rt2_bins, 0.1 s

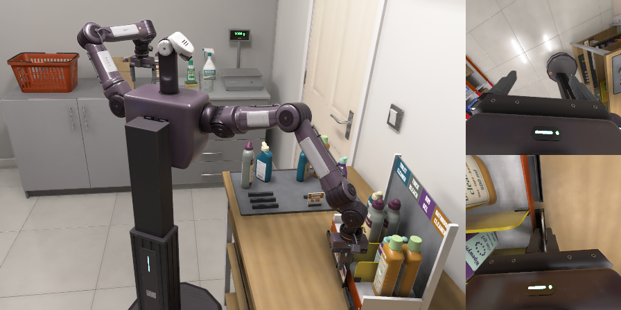R -128 -744 74, 1 0 -100, -34 94 -1, 13. L 414 357 414, 0 0 -100, 0 -100 0, 110. Base. Camera -1162 -723 959, 83 31 -45, 37 -93 3

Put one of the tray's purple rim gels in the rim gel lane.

0 128 128 138 128 128 128 226 128 128 128 128 128 128 0 128 128 128
